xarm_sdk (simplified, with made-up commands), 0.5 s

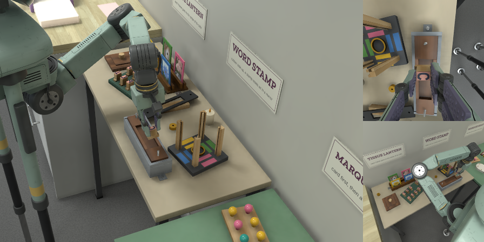R 411 -344 137, 10 -3 -99, -96 27 -10, 24. Base. Camera -216 -1160 990, 53 57 -63, 76 -64 5
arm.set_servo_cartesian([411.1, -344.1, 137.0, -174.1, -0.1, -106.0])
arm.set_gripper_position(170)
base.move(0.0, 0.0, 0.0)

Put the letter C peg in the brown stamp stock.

arm.set_servo_cartesian([409.9, -342.8, 113.6, -174.1, -0.1, -106.4])
arm.set_gripper_position(128)
